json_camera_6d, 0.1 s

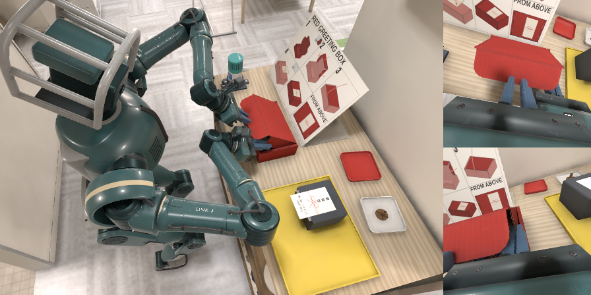R 152 -8 939, 89 5 46, 22 84 -50, 2. L 80 -99 939, 63 28 72, 24 82 -52, 14. Base. Camera 878, -2 -54 -84
{"right": {"position": [0.152, -0.008, 0.939], "rotation": [0.409, -0.544, -0.732, 0.216, 0.838, -0.502], "gripper": 0.002}, "left": {"position": [0.080, -0.099, 0.939], "rotation": [0.737, -0.507, -0.448, 0.243, 0.816, -0.524], "gripper": 0.014}, "base": [0.000, 0.000, 0.000]}

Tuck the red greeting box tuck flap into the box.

{"right": {"position": [0.152, -0.008, 0.940], "rotation": [0.426, -0.544, -0.723, 0.216, 0.837, -0.503], "gripper": 0.014}, "left": {"position": [0.081, -0.098, 0.940], "rotation": [0.741, -0.504, -0.444, 0.243, 0.817, -0.523], "gripper": 0.014}, "base": [0.000, 0.000, 0.000]}
